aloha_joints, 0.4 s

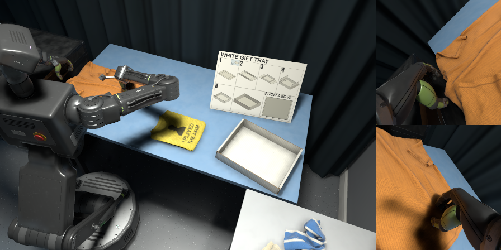R joints 80 48 -101 114 43 -55 63, 481 -137 822, -1 0 -100, 94 33 -1, 29, tips 15 24 124, 21 68 125, 4 69 125, -12 64 121, -27 66 109. L joints 94 58 -112 113 -130 47 -121, 502 219 855, 3 1 -100, -96 27 -2, 61, tips 15 -9 125, 21 -86 125, 4 -83 126, -12 -83 122, -27 -85 109. Torso joints 376. Base. Camera -549 -673 1892, 62 11 -78, 20 -98 1
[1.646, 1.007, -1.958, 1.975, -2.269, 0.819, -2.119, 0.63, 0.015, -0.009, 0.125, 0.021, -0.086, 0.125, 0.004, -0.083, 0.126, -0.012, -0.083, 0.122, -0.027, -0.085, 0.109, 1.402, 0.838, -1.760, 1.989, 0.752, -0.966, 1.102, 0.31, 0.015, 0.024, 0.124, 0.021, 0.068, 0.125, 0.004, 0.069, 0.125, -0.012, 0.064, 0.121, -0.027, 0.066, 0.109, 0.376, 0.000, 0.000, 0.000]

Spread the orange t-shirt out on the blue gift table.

[1.687, 0.962, -1.902, 2.135, -2.266, 0.929, -2.041, 0.47, 0.015, -0.017, 0.125, 0.021, -0.077, 0.126, 0.004, -0.076, 0.126, -0.012, -0.077, 0.122, -0.027, -0.079, 0.109, 1.433, 0.846, -1.743, 1.995, 0.801, -0.987, 1.080, 0.42, 0.015, 0.019, 0.124, 0.021, 0.074, 0.125, 0.004, 0.075, 0.125, -0.012, 0.075, 0.121, -0.027, 0.077, 0.109, 0.376, 0.000, 0.000, 0.000]
